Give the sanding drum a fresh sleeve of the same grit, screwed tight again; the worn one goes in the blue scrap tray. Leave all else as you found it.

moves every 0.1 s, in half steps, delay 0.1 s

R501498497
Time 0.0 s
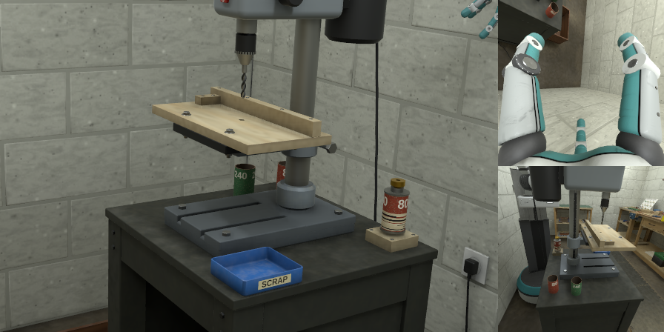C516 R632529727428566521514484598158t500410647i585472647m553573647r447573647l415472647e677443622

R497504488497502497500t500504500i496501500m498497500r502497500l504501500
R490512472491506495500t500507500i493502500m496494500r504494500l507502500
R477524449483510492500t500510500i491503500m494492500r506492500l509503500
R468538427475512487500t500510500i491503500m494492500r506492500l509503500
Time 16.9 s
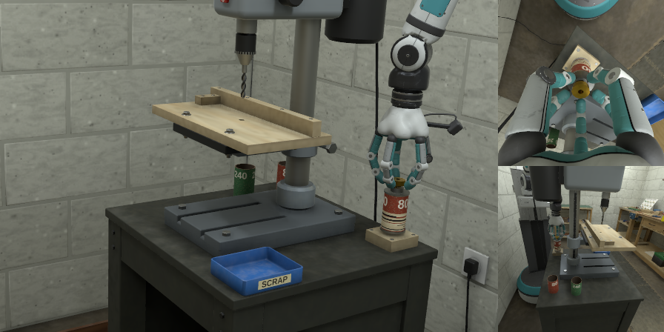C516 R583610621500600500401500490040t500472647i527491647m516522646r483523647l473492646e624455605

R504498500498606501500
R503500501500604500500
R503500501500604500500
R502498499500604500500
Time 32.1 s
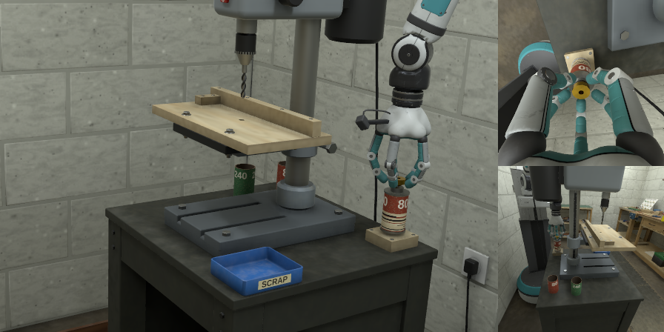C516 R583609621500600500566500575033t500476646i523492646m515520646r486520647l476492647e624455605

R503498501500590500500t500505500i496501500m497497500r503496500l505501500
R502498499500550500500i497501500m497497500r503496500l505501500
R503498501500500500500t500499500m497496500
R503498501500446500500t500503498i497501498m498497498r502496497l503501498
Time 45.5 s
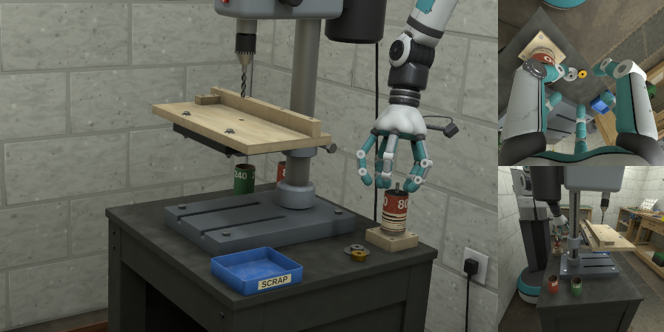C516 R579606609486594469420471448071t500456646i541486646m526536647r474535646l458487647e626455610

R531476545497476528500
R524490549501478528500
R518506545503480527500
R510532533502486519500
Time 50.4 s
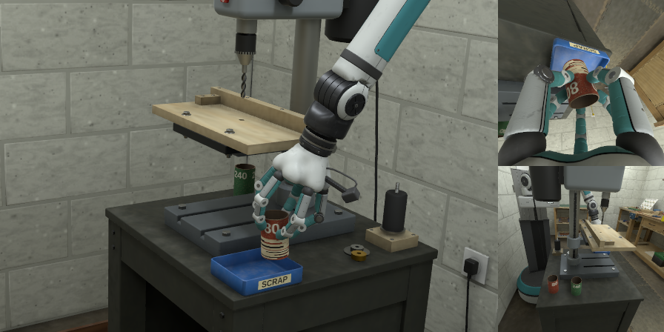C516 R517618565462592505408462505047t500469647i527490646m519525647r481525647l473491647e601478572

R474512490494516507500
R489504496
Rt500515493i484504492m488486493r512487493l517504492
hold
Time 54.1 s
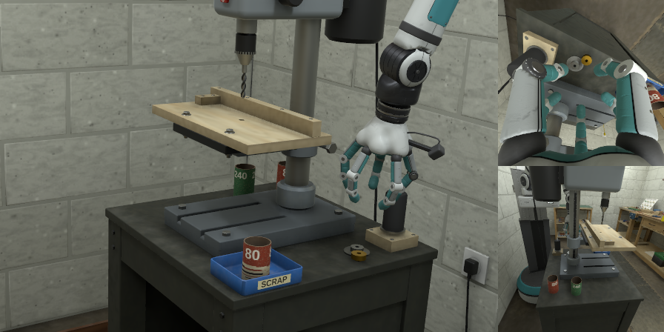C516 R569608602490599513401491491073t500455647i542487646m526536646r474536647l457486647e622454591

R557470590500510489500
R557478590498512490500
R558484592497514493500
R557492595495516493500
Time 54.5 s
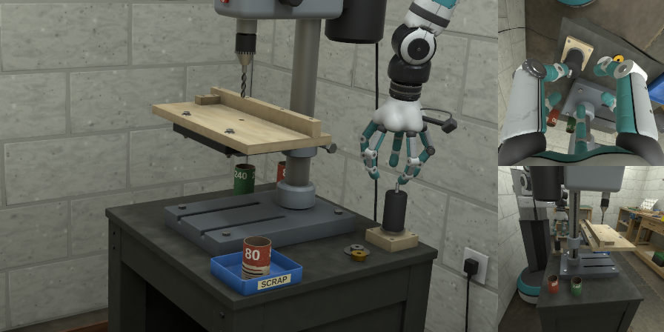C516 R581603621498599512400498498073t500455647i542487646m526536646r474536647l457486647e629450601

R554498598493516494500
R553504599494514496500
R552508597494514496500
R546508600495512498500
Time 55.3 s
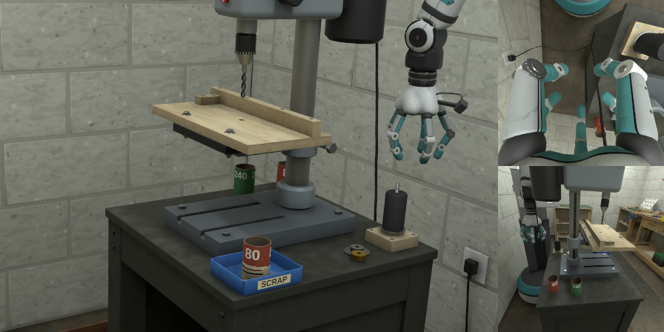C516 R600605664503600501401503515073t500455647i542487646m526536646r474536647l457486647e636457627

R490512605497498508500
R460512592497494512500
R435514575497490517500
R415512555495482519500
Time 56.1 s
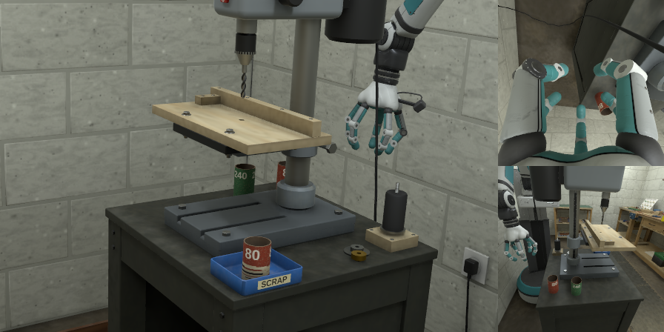C516 R573611694482598492402481495073t500455647i542487646m526536646r474536647l457486647e629479643

R399508510495474528500
R400506507496474530500
R402506506496476530500
R408504504498476529500
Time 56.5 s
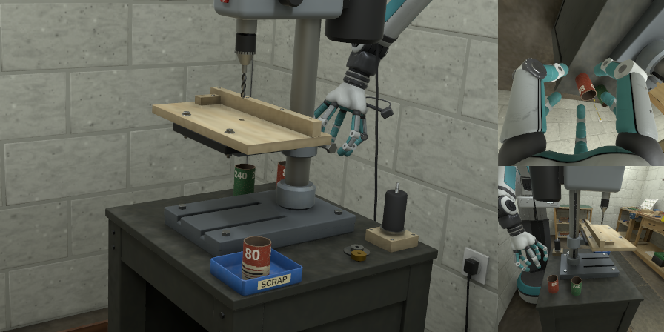C516 R551613696465592483410462478073t500455647i542487646m526536646r474536647l457486647e623492647

R416504502501478528500
R435502500502482523500
R456500500502488519500
R478498499502494510500
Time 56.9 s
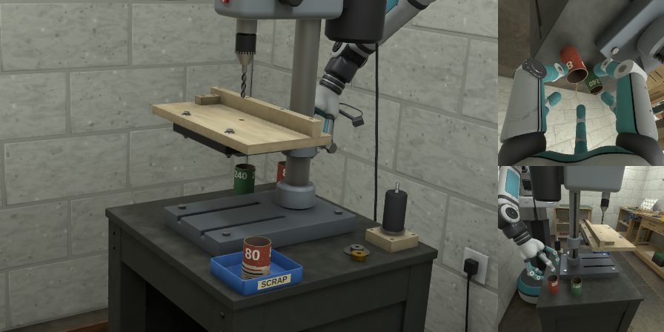C516 R534614697453585476422447466073t500455647i542487646m526536646r474536647l457486647e620503648

hold
hold
hold
R503520497
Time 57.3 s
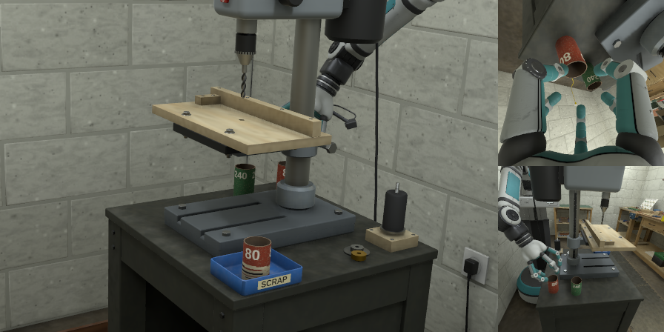C516 R532614697451584476424446464073t500455647i542487646m526536646r474536647l457486647e619504648

R503542492t500502500i499500500m499499500r501498500l502500500
R503558492t500505500i495501500m497496500r503496500l505502500
R503560497t500508500i492502500m495493500r505493500l508503500
R504554498t500510500i490503500m494492500r506491500l510503500
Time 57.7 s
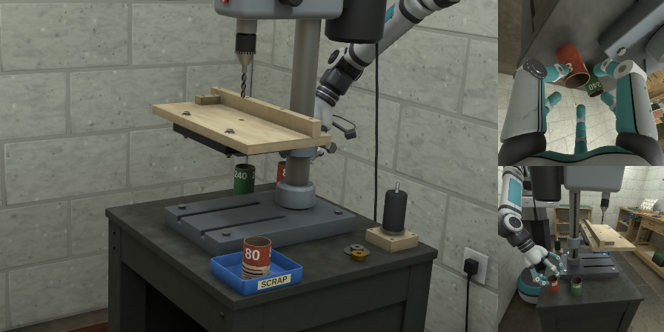C516 R532624696451584476424446464068t500459647i540487646m525534646r475534647l460487647e618512649

R504540498t500511500i489504500m493491500r507490500l511503500
R503520501501500502500t500511500i489504500m493491500r507490500l512504500
Rt500501499i499500499m498498499r502497498l502501499
R502504499t500503497i495501497m494491495r507491494l506502496
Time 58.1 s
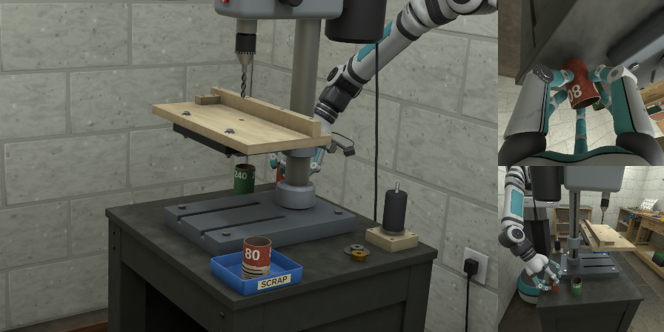C516 R533630696450584477425445464052t500469647i529491647m521529648r479529649l471491647e618517650

Rt500508495i490503494m490485491r511485491l511503493
Rt500510496i488505494m489485492r512484492l513504494
Rr511486493l511504495
Ri490505496m490487494
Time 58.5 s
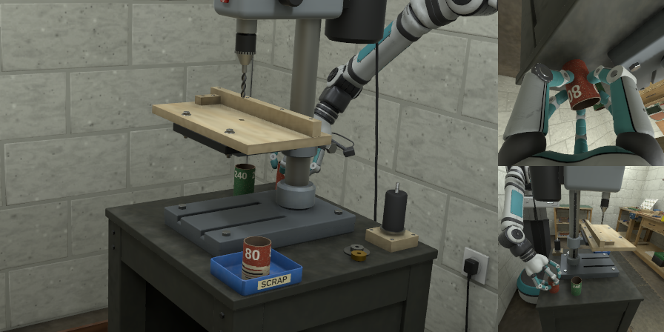C516 R532631696451584477425445464049t500469645i528491645m520527646r480527646l473491645e618517650

Rl510505495
R503498497m489487494
R503482497
R504464498
R515450500496506495500
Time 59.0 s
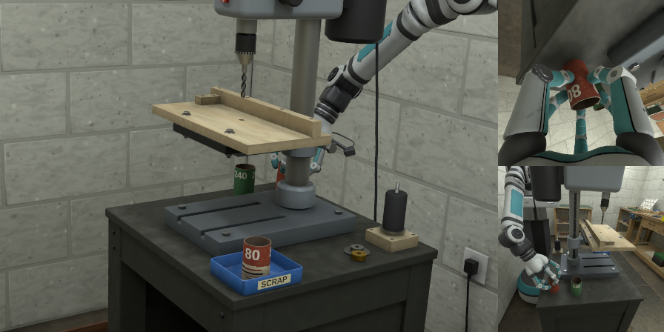C516 R533629696451584477425445464048t500469645i528491645m520526646r481526646l473491645e618513649

R532452499493514490500
R548462499493522484500
R558474498495526478500
R563482499496530476500
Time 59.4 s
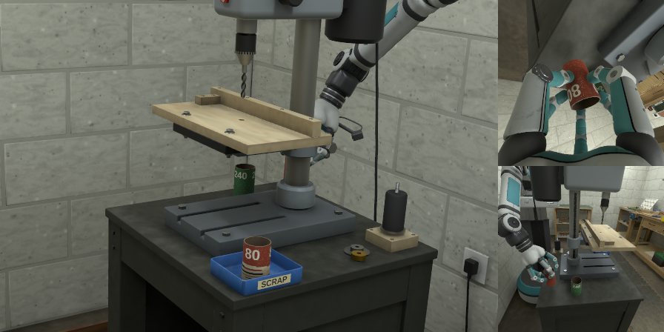C516 R540620696455587479416451476049t500469646i528491645m520526646r480526646l473491645e621500649

R565484498498530475500
R566486497500530476500
R566486497500532476500
R568486496503532477500
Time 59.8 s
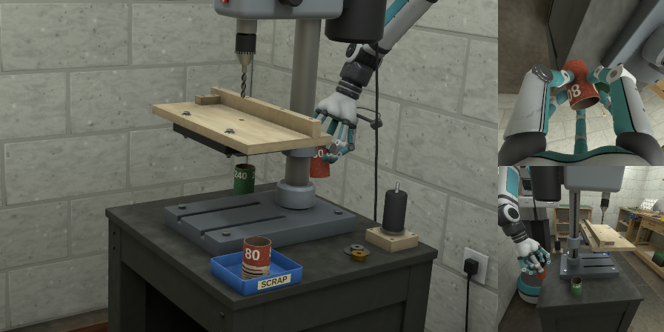C516 R554618695467594486406467497049t500469646i528491645m520526646r480526646l473491645e624489646

R568484496504532479500
R570484495506532480500
R572484494506534480500i491506495m488488493l509504496
R575484491507534482500
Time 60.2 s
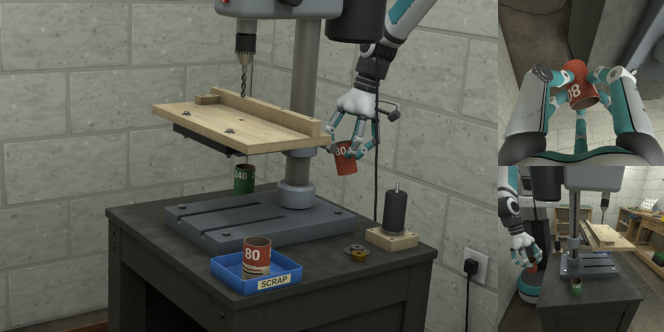C516 R569615695480598496404481519049t500469646i528491645m520526646r480526646l473491645e628479643

R573482487508534483500
R571480477506536484500
R565480469505536487500
R557482462504538489500
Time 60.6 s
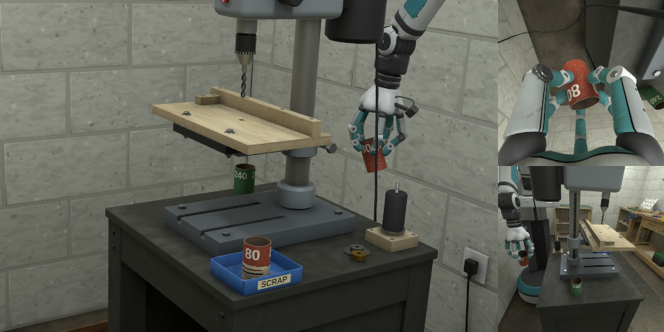C516 R584611692492600505410490543048t500469646i527491645m519526645r480526646l472490645e632469638

R548482455503538492500
R540482452505540496500
R535482450504540498500i492505496r513487493l509505496
R528482448504540498500
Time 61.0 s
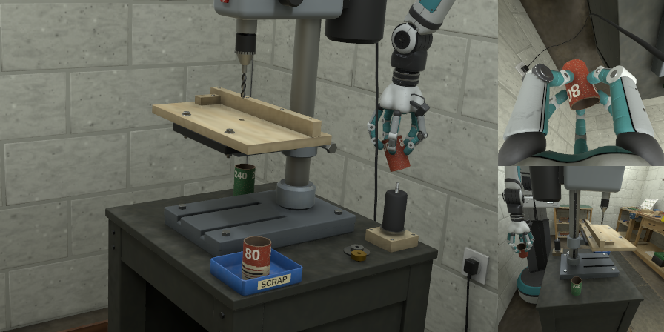C516 R594608682498600510426492566048t500469646i527491645m519526645r480526646l472490645e635461631

R525482447504538498500
R522480442504538498500
R520480436504540498500
R512480429505538498500
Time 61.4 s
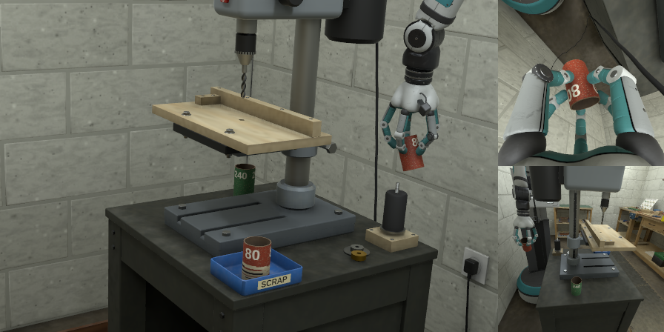C516 R599604670502599513447490584048t500469646i527491645m519526645r480526646l472491645e637455623

R503478422508534499500
R490476419512528501500
R481478417514524502500
R472478416515520504500
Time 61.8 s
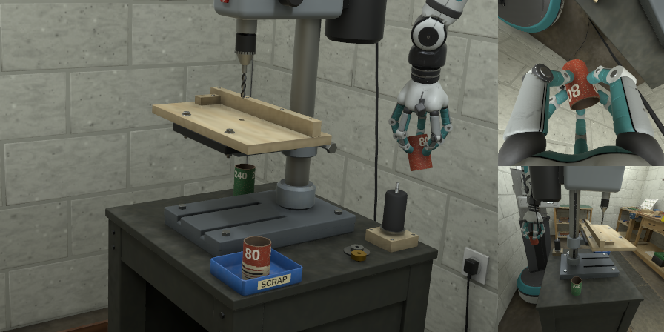C516 R598599654505598519468484593048t500469646i527491645m519526645r480526646l472491645e636449611

R468478418515518509500
R466480419516518511500
R465482417516518512500
R465488417515516515500
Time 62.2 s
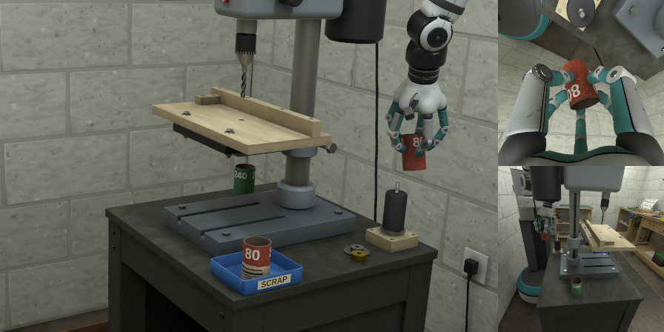C516 R591595637503595531481470594048t500469646i527491645m519526645r480526646l472491645e635446598

R467496421514514516500
R476504436511510510500
R485508456508508508500
R493506479
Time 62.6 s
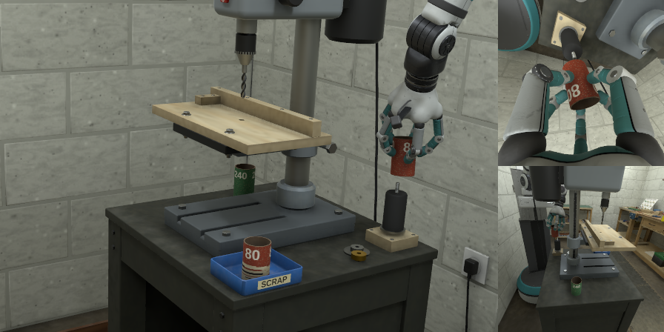C516 R584595621498592540492460591048t500469646i527491645m519526645r480526646l472491645e631447589

hold
hold
hold
R503512501506500499500i493506497l508506497
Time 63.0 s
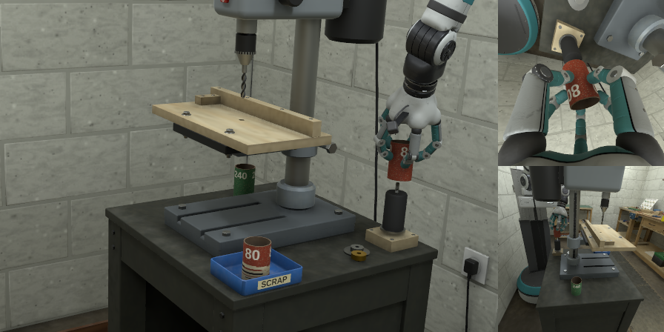C516 R583596620498591541494459591048t500469646i527491645m519526645r480526646l472491645e631447589

R500524500513500499500
R500532500512500497500
R500532500508500499500
R503532501
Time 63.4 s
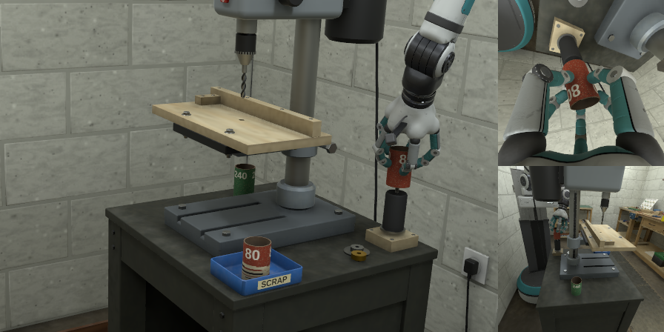C516 R583601620499588547493453588048t500469646i528491645m519526645r480526646l472491646e623453588

R504532500
R503534501
R503538501
R503544501
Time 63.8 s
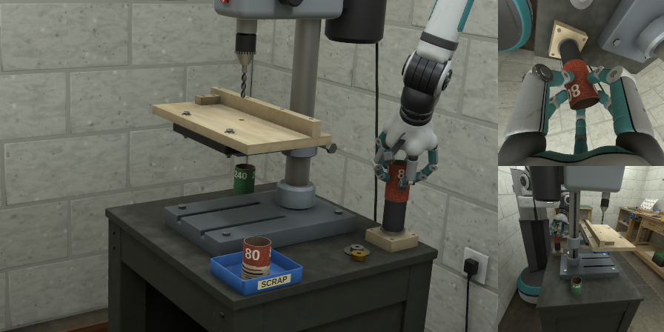C516 R583608620499588548493452588048t500469646i528491645m519526645r480526646l472491646e617458588

R504546500
R502544499
R502540499
R504532500
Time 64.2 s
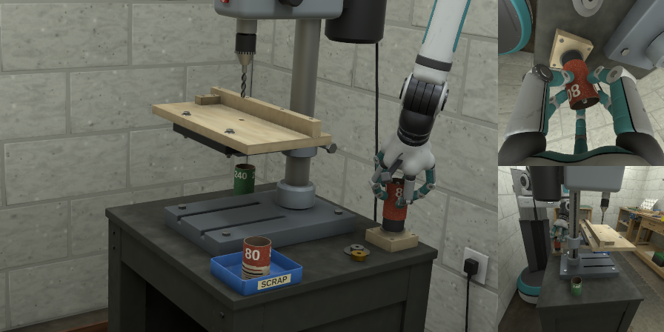C516 R583618620499588548493452588048t500469646i528491645m519526645r480526646l472491646e609466588

R503522501
R503510501
Rm488487493r513488493l509505496
hold
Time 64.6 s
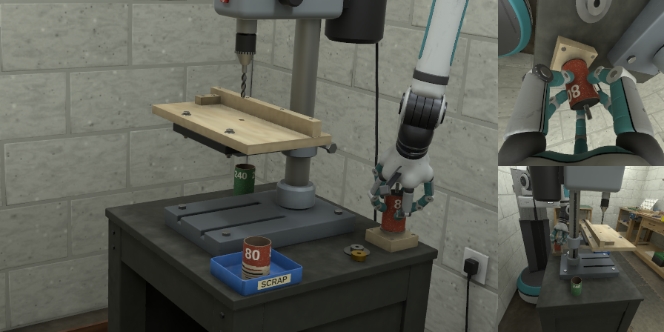C516 R583622620499588548493452587048t500469646i528491645m519526645r480526646l472491646e607468589

Ri493505497m488488493
Rt500507497i495504498m491491495r510491495l507504497
Rt500502499i498501499m497497499r503497499l502501499
R503498501t500499500i501500500m500500501r500500501l499500500
Rm501500500r499500500
Rt500499500i501500500l499500500
Rt500499500i501500500m500500499r500500499l499500500
Rt500497500i503499500m501502500r499502500l497499500
Rt500492500i509497500m504506500r496506499l491497500
R502496499i508497501m504507500r496506500
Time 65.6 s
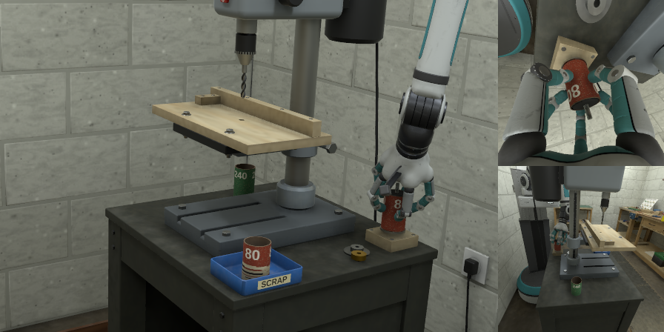C516 R583622620499588548493452588055t500465646i531490645m521529646r478529646l469490646e607468589

R502482499t500495500i507498501m503505500r498504500l493498500
R503466501t500498501m501501501
R503450501
R502440499
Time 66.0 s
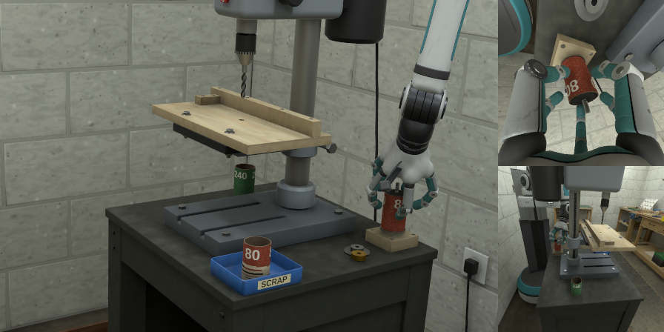C516 R583618620499588548493452588067t500459646i538488646m525534646r476534646l461488646e612463588

R501438497499498498500
R495444493494496496500t500502500i499500501m499499500r500499501l501500501
R480468485488490492500t500505500i496501501m497496500r502497501l504501501
R467494475480484489500t500508500i493502500m495494500r504494500l507502500
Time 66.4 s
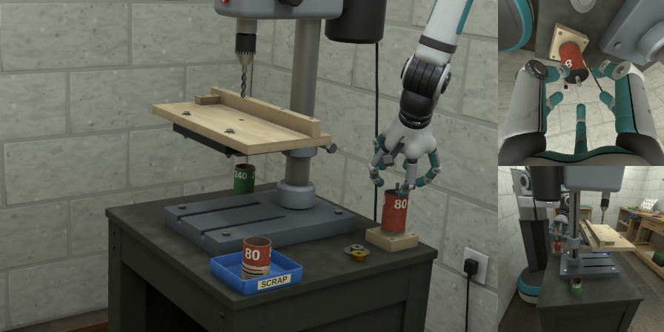C516 R582606619499589545490455589066t500460647i539488647m524533647r476534647l461488647e620455588

R458514470475480489500t500510500i490503500m494492500r506492500l510503500
R458524468472476491500t500511500i489503500m493491500r507491500l511503500
R460534469471476493500t500505500i495502500m496494500r507491500l507502500
R466540471472476495500t500505500i495502500m497496500r503496500l505502500
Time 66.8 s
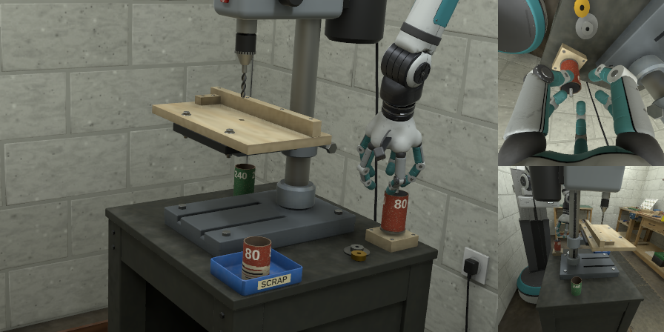C516 R573610612501596528473473593044t500472647i528491647m518524647r482525647l471491647e616459590

R470546476474476496500t500501499i498501499m499499499r501499499l502501499
R475550483475478498500t500505498i493502497m496495497r503496497l506502497
R477552488478476499500t500501500i498500500m499499500r501498500l502500500
R482550495480476500500t500501499i498501499m499498499r501498499l502501499
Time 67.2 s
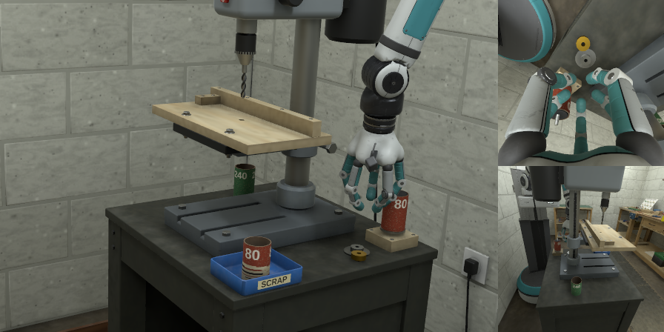C516 R566620607500599510458491590034t500475645i523492645m515520645r485520645l477492645e609467595

R488540499485480500500t500504498i493502497m496494497r504494497l507502497
R495526502489486500500t500510495i486505493m491488493r508488493l514505493
R498512501t500510496i486504494m492489494r508489494l514504494
R502502499498496501500i491503496l509503496
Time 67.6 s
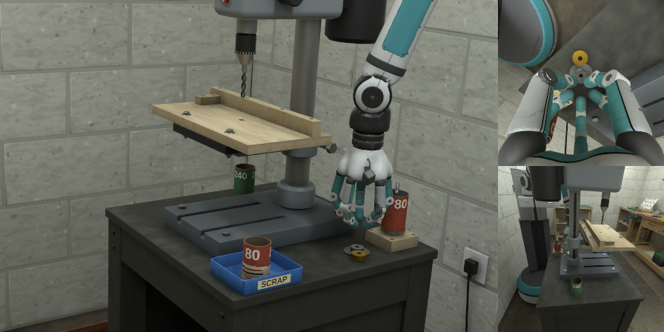C516 R563628606500600500447500585017t500482643i514495642m509513641r491513642l485495642e605473598

Rt500492504i510497505m506508505r495508505l490497505
R503498501t500490506i513496507m508510507r492510507l487496507
R503502501
R503512501t500497502
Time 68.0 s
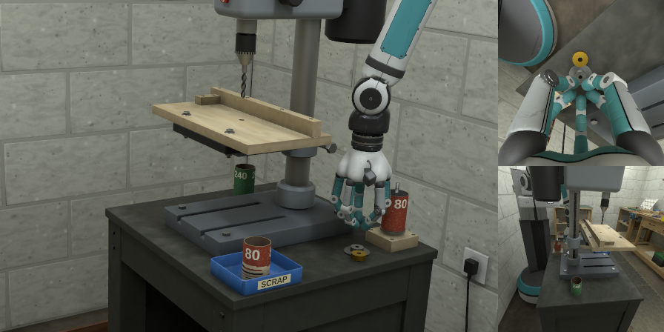C516 R563628606500600500446500584028t500477646i520493645m513517645r488517645l480493645e605473598

R503524501t500499500m501502501r499502501
R503534501i501500500l499500500
R504536500
R504532500
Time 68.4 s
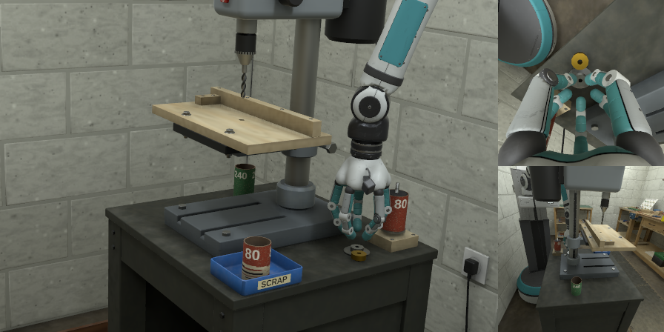C516 R563635606500600500446500584033t500475647i523492647m515520647r486520647l477492647e602479599

R503526501t500502500i498501500m499498500r501498500l502501500
R503520501t500505500i495502500m497496500r503496500l505501500
R503516501t500505500r503495500
R503508501t500505500i495501500m497496500r503495500l505502500
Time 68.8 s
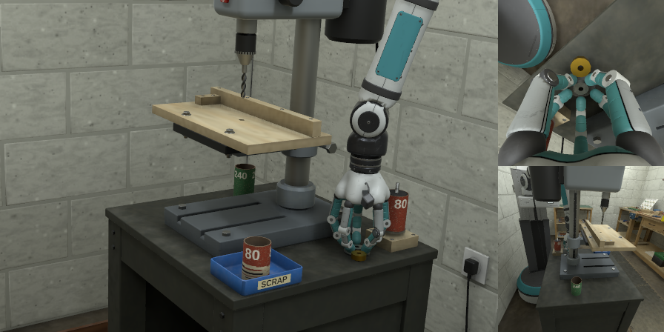C516 R563640606500600500446500584028t500478647i521494647m513518647r487517647l479493647e600482599

Rt500501500i499500500m499499500r501499500l501501500
Rt500503498i495501497m497496497r503496497l504502497
Rt500506497i490503495m495493495r505492495l509503495
Rt500508496i488504494m493491494r507490494l511503494
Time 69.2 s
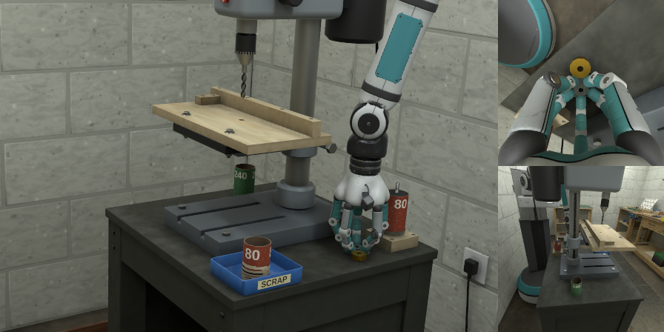C516 R563640607500600500446500584022t500481646i518494646m511515646r489515646l482494646e600483599

Rm494492495
hold
hold
R504484498
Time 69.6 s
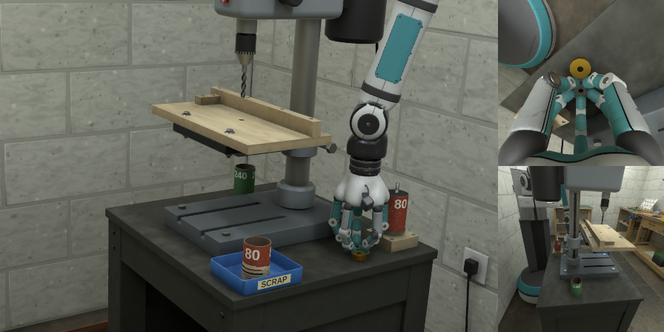C516 R563640607500600500446500584020t500482646i517494646m510514645r489515646l483495646e600483599

R504462498
R503432492498490501500
R508412488496480502500
R515408494496470502500
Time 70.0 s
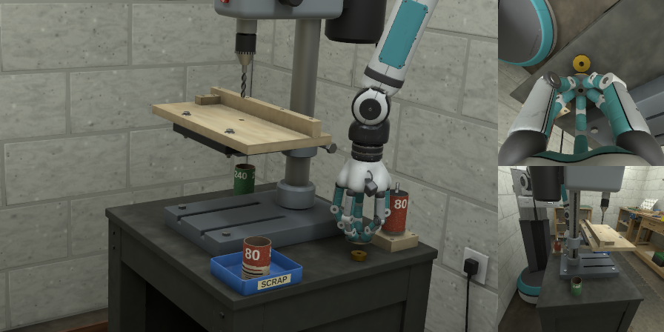C516 R563628605499600499440500580020t500482646i517494646m510514645r489515646l483494646e606472598

R523418503496464502500
R528430514498462501500
R532440523500462500500
R535448530502462499500
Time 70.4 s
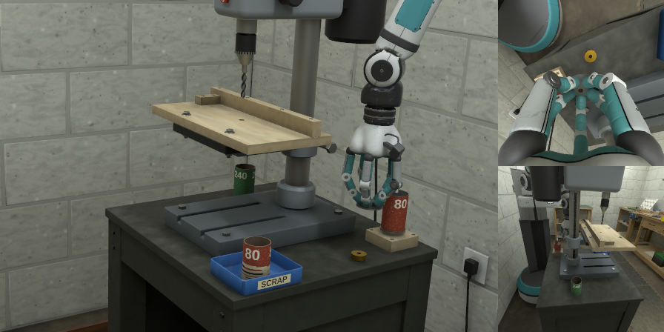C516 R569613607499600497420501561020t500482646i517494646m510514645r489515646l483494646e616460598

R537454534502462499500i490504494m496493496r506490494l509502495
R540458537503462501500
R542464541503462501500
R542474541502464499500
